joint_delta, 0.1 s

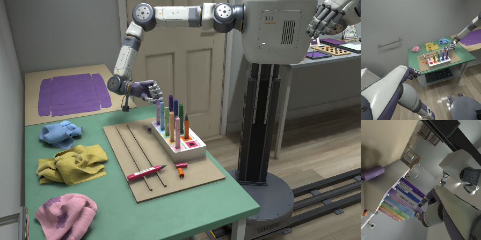R joints 39 93 -96 79 20 91 -56, 353 -476 956, 87 49 2, -49 87 -1, 4, tips 15 33 125, 16 59 126, 7 45 64, -10 42 58, -22 41 52. L joints -34 133 60 113 145 -55 5, 401 79 1254, -31 -16 -94, -60 80 6, 96, tips 15 12 123, 21 -106 124, 4 -106 125, -13 -107 122, -28 -104 102. Torso joints 727. Base. Camera 1503 -284 1456, -89 -8 -45, -9 100 0

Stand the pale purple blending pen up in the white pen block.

R493484494483504505489496t501508498i501492498m500499500r500500500l500500500 L500501500499500500500500 B500500500
